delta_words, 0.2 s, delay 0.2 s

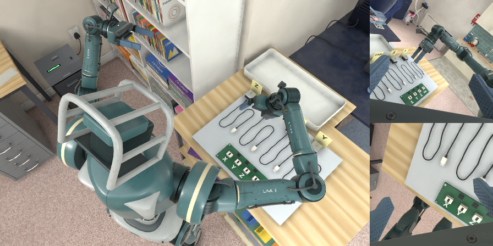R 211 971 578, -37 89 27, 89 42 -17, 110. L -206 715 754, 93 12 -34, -27 -37 -89, 110. Base. Camera 1236, -7 87 48, 100 8 0

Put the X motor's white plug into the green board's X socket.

R right 35 down 75 near 31 tipnear 15 cw 9 L right 0
